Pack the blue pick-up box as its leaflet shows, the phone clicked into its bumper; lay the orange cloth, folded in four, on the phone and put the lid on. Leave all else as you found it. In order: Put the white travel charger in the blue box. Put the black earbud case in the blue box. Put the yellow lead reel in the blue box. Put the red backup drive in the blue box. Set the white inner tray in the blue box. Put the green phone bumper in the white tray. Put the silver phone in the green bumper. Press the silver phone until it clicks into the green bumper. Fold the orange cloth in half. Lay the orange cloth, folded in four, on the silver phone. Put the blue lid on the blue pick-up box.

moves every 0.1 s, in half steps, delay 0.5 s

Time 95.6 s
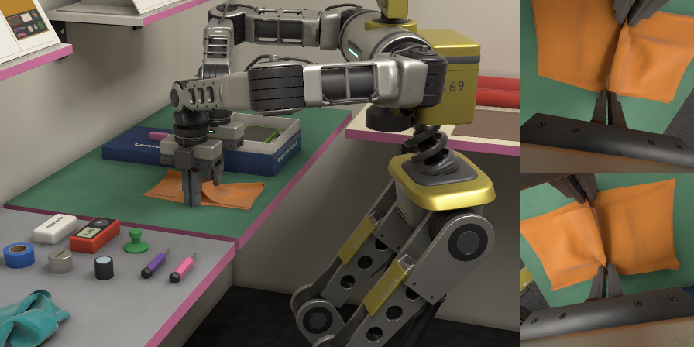C520 R480659670497600493405499533005e484589745 L471659643499600500595500467005e510586585

L501506498501500498504
hold
hold
hold
hold
hold
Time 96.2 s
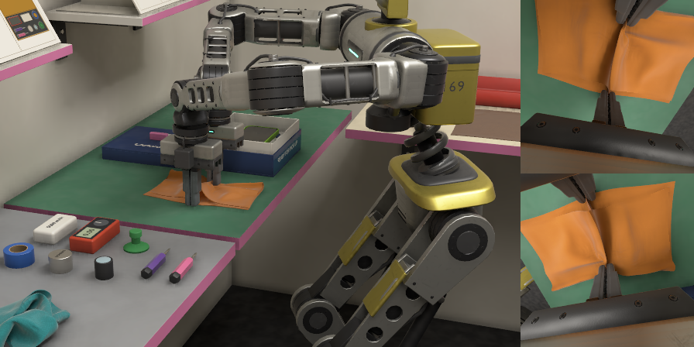C520 R480659670497600493405499533003e484589745 L471659643500600499595500467001e510586586

hold
R499472502501492498500e502480505 L504470497500492500500
R496436503501486498500e503458506 L506432497500486500500
R495406504500482500500 L512404500500482500500
R501398507500480500500 L520400502498480499500
R518404512501480498500 L539406508498478499500
R540416519501480498500 L559414516500478500500e521446491
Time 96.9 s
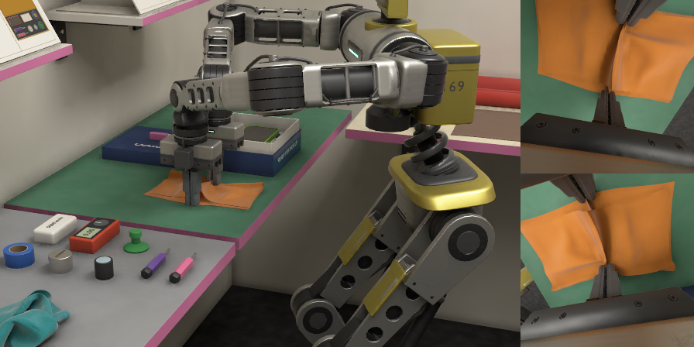C520 R480659670497600493406499533002e484589745 L471659643500600500595500467002e510586586

R557430529500478500500 L579428527500480500500e522448494
R570442534500478500500 L590442531500480500500
R574450536500480500500 L595450534501480498500
R573452533501480498500 L594452533501480498500e517452511
R563460530501482498500 L581460531499484497500e533414523
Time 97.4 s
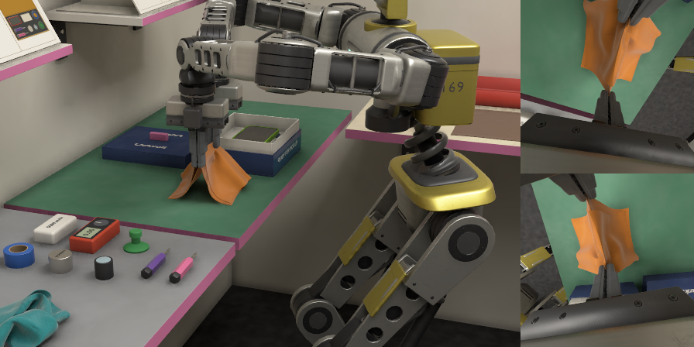C520 R479639672498600493402500519002e486578748 L474639643500600500598500481002e514575583

R551466523501486498500 L565468526499486497500e557380538
R544472519500488500500 L557472522501486498500e570380543
R537476516500490500500 L546476516500488500500e564412537
R527482513501492498500 L534482512500492500500e546444528
R512492507 L517492507e525472516
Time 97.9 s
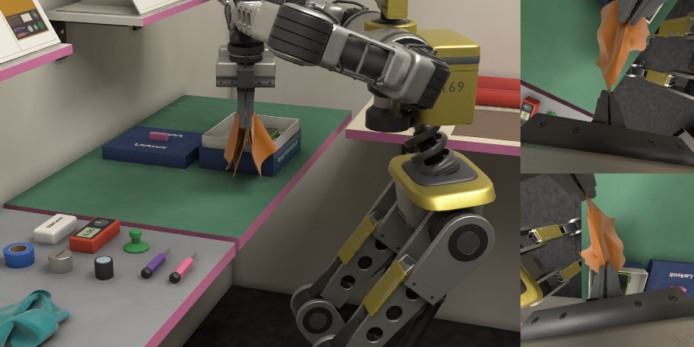C520 R498620680500600492400499498002e490570756 L499620651499600500600501502002e520562582

R504498502
L500500500
hold
hold
hold
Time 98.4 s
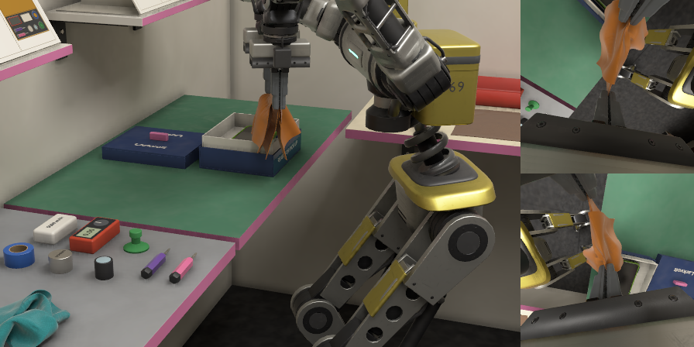C520 R510613685501600493401500487002e492566759 L513613657500600499599500513002e535536591

B498500494
B495500481
B491500465
L499500502 B487500451
L499500502 B484501441
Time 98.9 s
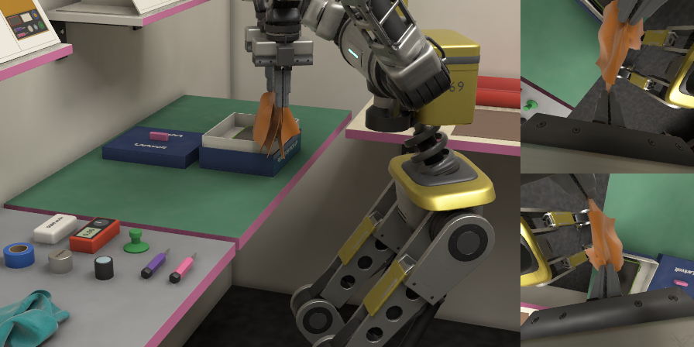C520 R510613686501600493401500487002e492565759 L514613657500600500599500513002e536535592

R501500503 B482501433
B481502429
B481501428
B482501432
L500500500 B484501440
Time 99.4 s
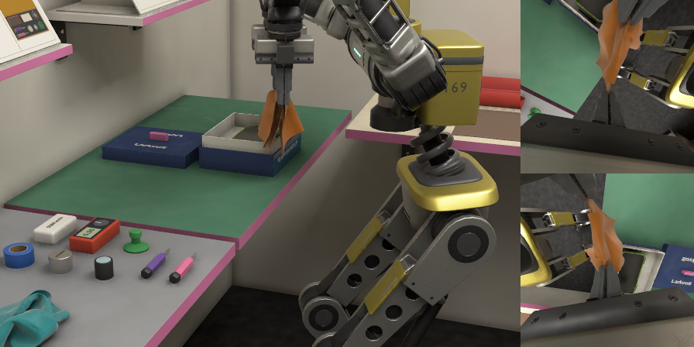C520 R514613692501600493400500496002e503565767 L515613663500600500600500504002e531535597

B487501451
B490500463
R498500499 B494500478
hold
L499500497
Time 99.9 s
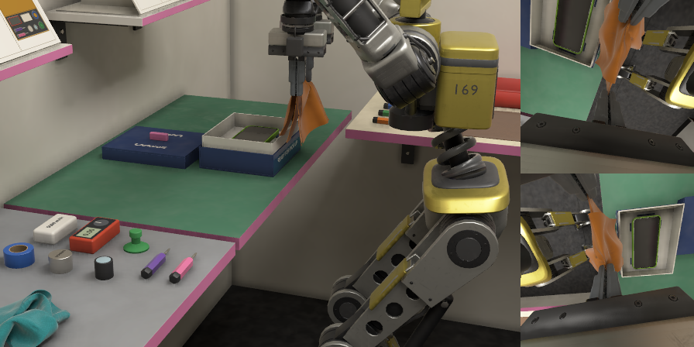C520 R529613709499600493402500522002e538566784 L523613680500600500598500479002e521535612

hold
R500500500
hold
hold
hold
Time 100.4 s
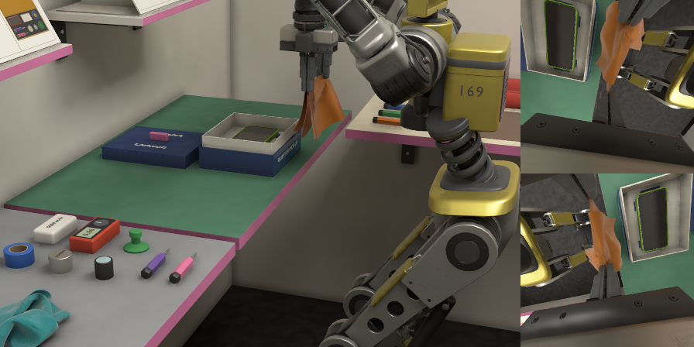C520 R538613715498600493406500533002e555565788 L528613687500600500594500467002e518535620

hold
hold
hold
hold
R498528504 L498528504e500498513
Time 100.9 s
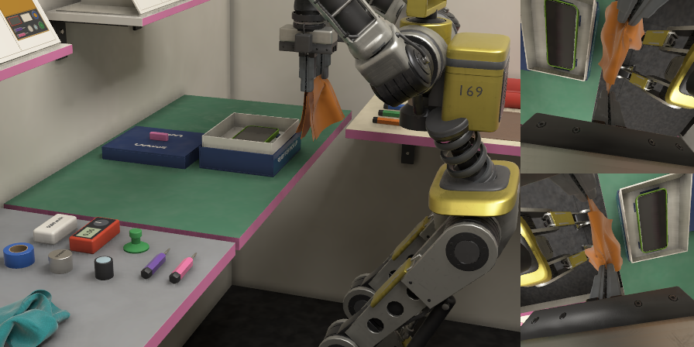C520 R537613714498600493406500533002e555565788 L528613687500600500595500467002e518535619

R493556510 L492556507e498496529
R475566516501498498500 L476568514499500497500e484508537
R457560520499498497500 L458562518
R436546525498500495500 L437546523500498496500
R424532527498500495500 L424530527499498493500
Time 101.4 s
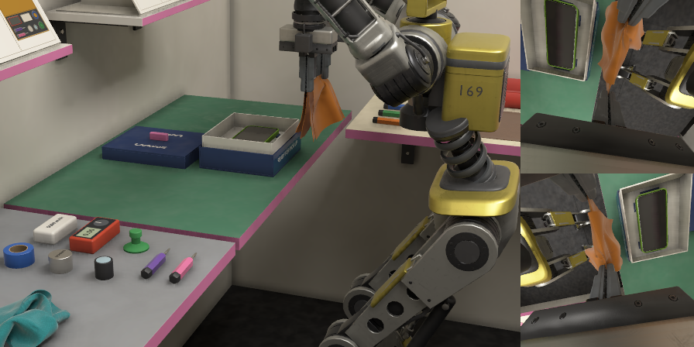C520 R537613714498600493406500533002e555565788 L528613687500600500595500467002e518535619

R419526527498500495500 L419526527498500492500
R422528526498500492500 L422528526496502491500
R424530527497500489500e479522484 L425530525496500491500
R425532525495500488500e478518481 L426534523497500489500
R431534522497500489500 L431534522497500489500
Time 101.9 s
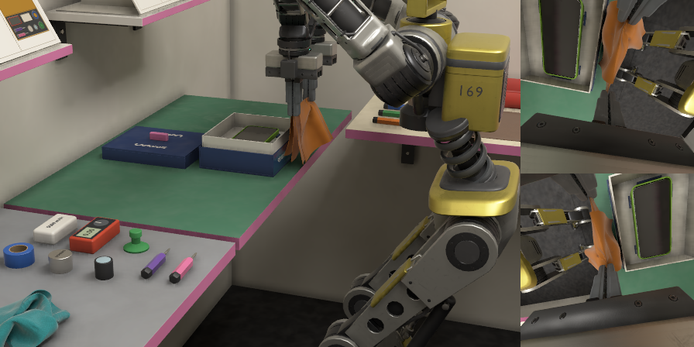C520 R529627719501600492405503532002e553575790 L519628691502600499595498468002e513539628

R436534522497502489500 L436534522497500489500
R438534521497502489500 L440532522497500489500
R442532519497500489500 L444532520497500489500
R457524513498500492500 L456526515498500492500
R472516510 L470516509497500496500
